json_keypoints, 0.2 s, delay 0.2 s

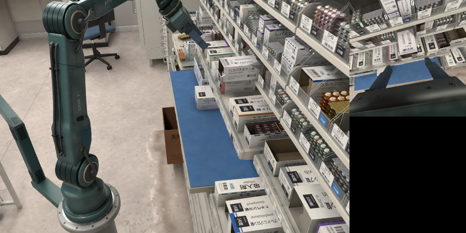R 477 -52 413, 47 -43 -77, -70 -72 -3, 87. Camera -273 -591 755, 62 55 -56, 64 -77 -5
{"arm": {"points": [420.3, 0.0, 505.2, 514.4, -13.4, 414.4, 439.6, -90.3, 411.7]}}

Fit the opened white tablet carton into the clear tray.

{"done": true}
